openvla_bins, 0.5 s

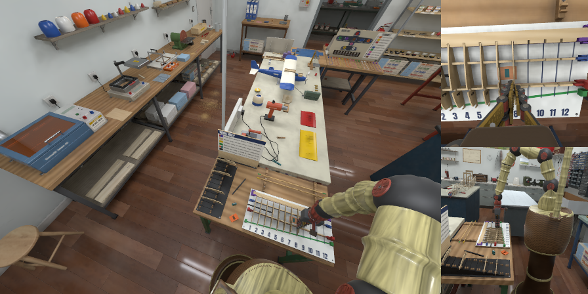R 462 454 887, -1 65 76, 94 26 -21, 2. Base. Camera 1041, 0 -62 -78

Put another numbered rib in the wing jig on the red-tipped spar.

128 132 130 134 130 127 0 128 128 128
